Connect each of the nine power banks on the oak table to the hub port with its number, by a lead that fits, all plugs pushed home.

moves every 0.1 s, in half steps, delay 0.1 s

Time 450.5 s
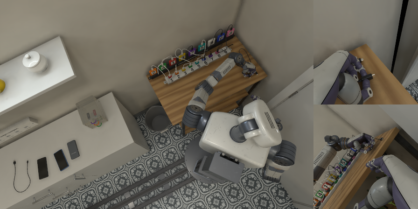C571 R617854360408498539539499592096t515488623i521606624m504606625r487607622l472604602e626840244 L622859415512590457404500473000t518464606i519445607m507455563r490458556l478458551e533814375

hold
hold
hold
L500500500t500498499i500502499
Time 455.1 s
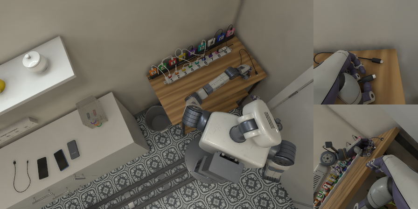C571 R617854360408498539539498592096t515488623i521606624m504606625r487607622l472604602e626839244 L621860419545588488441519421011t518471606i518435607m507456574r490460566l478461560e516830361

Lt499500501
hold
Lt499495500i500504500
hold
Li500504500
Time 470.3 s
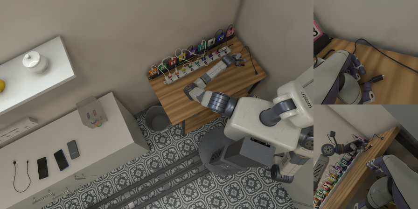C571 R616854360408498539539499592096t515488623i521606624m504606625r487607622l472604602e638832243 L608855442542590486468500405010t518471607i517435608m506457574r490460566l479461560e514825376

L531508485
L536514481500502500500
L525516487
L510512484
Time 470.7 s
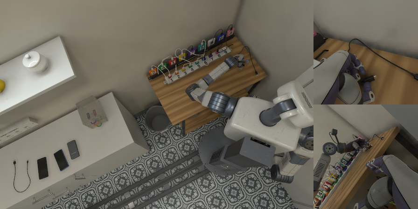C571 R616854360408498539539499592096t515488623i521606624m504606625r487607622l472604602e638832243 L613857440542590486468500405010t518471607i517435608m506457574r490460566l479461560e517827376

L498506481
L492502478e484498493
L492498481
L488488494
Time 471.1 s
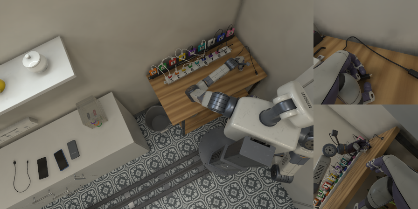C571 R616854360408498539539498592096t515488623i521606624m504606625r487607622l472604602e638832243 L613858436542590486467500405010t518471607i517435608m506457574r490460566l479461560e517828374

L482478510
L474482521
L468492524
L475498517
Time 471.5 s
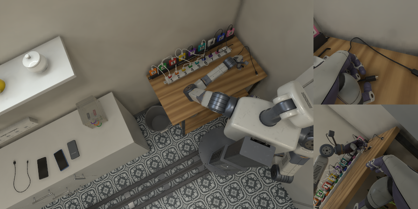C571 R616854360408498539539499592096t515488623i521606624m504606625r487607622l472604602e638832243 L609855438541590486467500405010t518471607i517435608m506457574r490460566l479461560e514826375

hold
hold
hold
L509506498500508500500
L517512496500518500500
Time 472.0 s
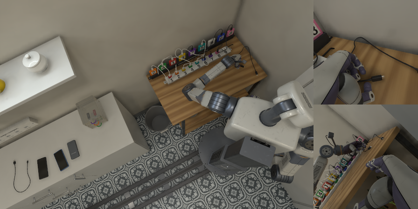C571 R616854360408498539539499592096t515488623i521606624m504606625r487607622l472604602e638832243 L607855439542590486467500405010t518471607i517435608m506457574r490460566l479461560e512825375

L526516494501526502500
L526520494500526500500
L519524495500518500500
L507526496
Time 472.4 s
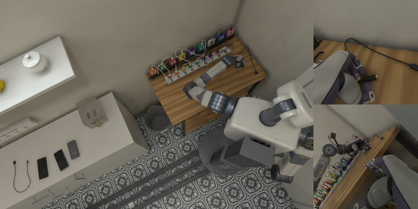C571 R616854360408498539539499592096t515488623i521606624m504606625r487607622l472604602e638832243 L611857438539590481456500410010t518471607i517435608m506457574r490460566l479461560e514823378

L502516499500502500500
hold
hold
hold
